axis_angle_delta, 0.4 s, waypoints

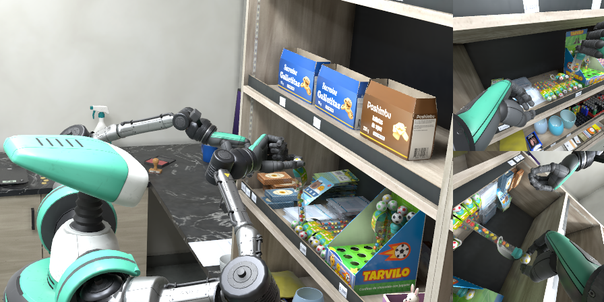R 515 -17 225, 97 -24 -3, 24 97 4, 7, tips 15 31 124, 15 61 126, 7 44 63, -10 43 57, -22 42 52. L 472 197 124, 20 -56 -81, -95 10 -30, 5, tips 15 -37 125, 21 -57 125, 4 -57 125, -13 -57 122, -28 -60 109. Base. Camera -201 -1465 745, 33 89 -30, 94 -33 5

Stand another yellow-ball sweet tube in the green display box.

right position: -2.3 -7.6 -0.1; rotation: 0.22 -0.01 -0.98 4.0; gripper: 0.0; thumb: 0.1 1.3 -0.4; index: 0.2 -1.3 -0.4; middle: 0.0 0.1 0.0; ring: 0.0 0.0 -0.1; little: 0.0 0.0 -0.1
left position: 0.0 -0.1 0.0; rotation: 0.78 -0.45 0.44 0.1; gripper: 0.5; thumb: 0.0 0.0 0.0; index: 0.0 0.0 0.0; middle: 0.0 0.0 0.0; ring: 0.0 0.0 0.0; little: 0.0 0.0 0.0
base: 0.0 0.0 0.0
